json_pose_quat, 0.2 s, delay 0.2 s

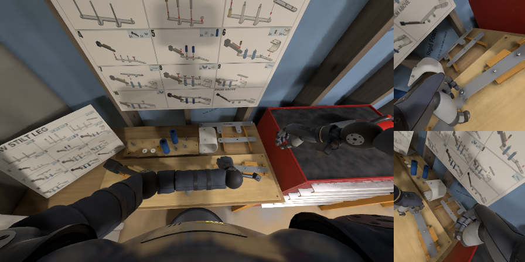R 386 -362 251, -1 9 -100, 90 43 3, 3, tips 15 38 125, 21 56 125, 4 56 125, -13 57 122, -28 58 109. L 368 -167 34, 0 0 -100, -99 11 0, 37, tips 15 -12 124, 13 -83 125, 6 -43 74, -10 -40 66, -21 -39 60. Base. Camera 124 -3 722, 59 -3 -80, -4 -100 0
{"right": {"position": [0.386, -0.362, 0.251], "rotation": [0.028, -0.533, -0.845, -0.037], "gripper": 0.003, "thumb": [0.015, 0.038, 0.125], "index": [0.021, 0.056, 0.125], "middle": [0.004, 0.056, 0.125], "ring": [-0.013, 0.057, 0.122], "little": [-0.028, 0.058, 0.109]}, "left": {"position": [0.368, -0.167, 0.034], "rotation": [0.002, -0.668, 0.744, 0.000], "gripper": 0.037, "thumb": [0.015, -0.012, 0.124], "index": [0.013, -0.083, 0.125], "middle": [0.006, -0.043, 0.074], "ring": [-0.010, -0.040, 0.066], "little": [-0.021, -0.039, 0.060]}, "base": [0.000, 0.000, 0.000]}

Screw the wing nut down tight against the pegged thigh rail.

{"right": {"position": [0.385, -0.363, 0.251]}, "left": {"position": [0.365, -0.179, 0.034], "rotation": [0.001, -0.667, 0.745, -0.001], "gripper": 0.038, "thumb": [0.015, -0.011, 0.124], "index": [0.015, -0.087, 0.126], "middle": [0.006, -0.044, 0.074]}, "base": [0.000, 0.000, -0.001]}
